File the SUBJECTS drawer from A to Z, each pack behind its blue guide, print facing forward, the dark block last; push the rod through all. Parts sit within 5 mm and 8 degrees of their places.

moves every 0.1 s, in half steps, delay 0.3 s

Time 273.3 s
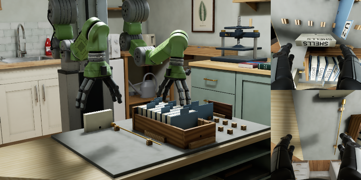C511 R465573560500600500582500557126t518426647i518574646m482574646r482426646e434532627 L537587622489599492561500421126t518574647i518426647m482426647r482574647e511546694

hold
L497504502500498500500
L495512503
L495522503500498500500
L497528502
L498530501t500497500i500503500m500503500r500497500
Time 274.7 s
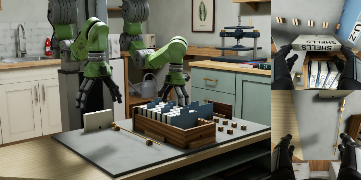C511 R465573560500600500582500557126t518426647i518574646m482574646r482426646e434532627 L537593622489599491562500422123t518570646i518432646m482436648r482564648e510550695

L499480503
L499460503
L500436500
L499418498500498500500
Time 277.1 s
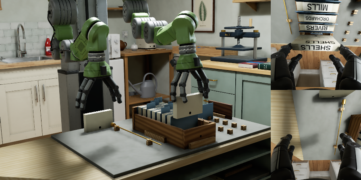C511 R465573560500600500582500557126t518426647i518574646m482574646r482426646e433532628 L548572559508599489582499558121t518568646i518431646m482450650r482550650e521517640

hold
hold
hold
hold
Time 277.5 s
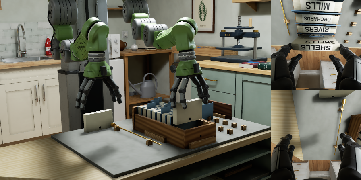C511 R465573560500600500582499557126t518426647i518574646m482574646r482426646e433532628 L547574559508599489582500558121t518568646i518431646m482450650r482550650e521519640

hold
L500498504
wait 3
L500498507t500490502i500520504
L499500510500502500500
L499504510
L497508511
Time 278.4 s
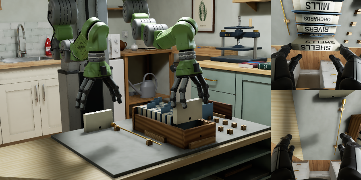C511 R465573560500600500582499557126t518426647i518574646m482574646r482426646e433532628 L548574559508599489582500558121t518568646i518431646m482450650r482550650e521519640

L498512508
L499516506
L500518504
L500514504
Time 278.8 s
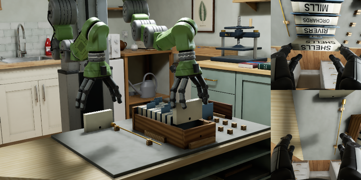C511 R465573560500600500582499557126t518426647i518574646m482574646r482426646e433532628 L547575560508599489582500557121t518569646i518432647m482450650r482550650e521521641

L500508504
hold
hold
hold
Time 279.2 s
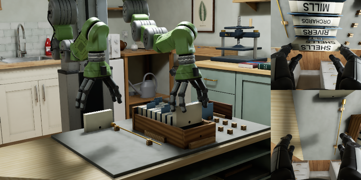C511 R465573560500600500582499557126t518426647i518574646m482574646r482426646e433532628 L547578560508599489582500557121t518569646i518432647m482450650r482550650e521522642

hold
L500504504
L500510504
L500520504
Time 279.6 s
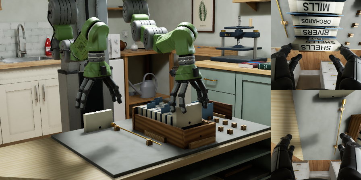C511 R465573560500600500582499557126t518426647i518574646m482574646r482426646e433532628 L547579560508599489582500557121t518569646i518432647m482450650r482550650e521522642

L500530504
L500534504
L500530504t500492502i500514503
L500520504t500497501i500505501
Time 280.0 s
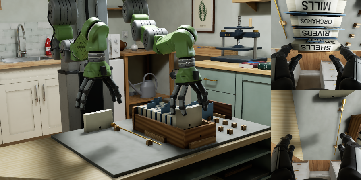C511 R465573560500600500582499557126t518426647i518574646m482574646r482426646e433532628 L547582560508599489582500557121t518569646i518432647m482450650r482550650e521523642

L500510504t500501500i500499500m500499500r500501500
Lt500501500i500499500m500498500r500502500
Lt500502500i500499501m500497501r500503501
Lt500502500i500499501m500497501r500503501
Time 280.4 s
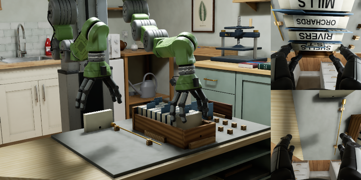C511 R465573560500600500582499557126t518426647i518574646m482574646r482426646e433532628 L547588560508599489582500557122t518569646i518431646m482450650r482550650e521524642

Lt500505499i500497500m500491500r500509500
Lt500505500m500484498r500516498
Lt500503500i500498500m500484497r500517497
Lt500500501m500488497r500512497
Lt500498501m500493498r500507498
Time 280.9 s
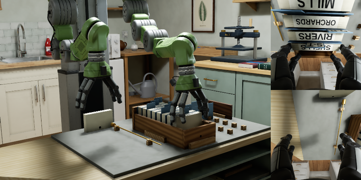C511 R465573560500600500582499557126t518426647i518574646m482574646r482426646e433532628 L547588560508599489582500557126t518573646i518428646m482445651r482555651e521525642

hold
hold
hold
L499496503
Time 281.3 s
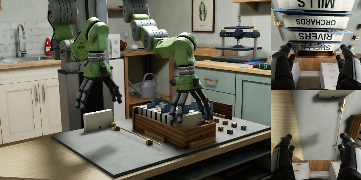C511 R465573560500600500582499557126t518426647i518574646m482574646r482426646e433532628 L547588560508599489582500557126t518575646i518425646m482429648r482572648e521525642

L499488503
L500472504
L500458507
L501452509500496500500m500499499
L500458512501494502500t500497500i500503500m500502499r500498499
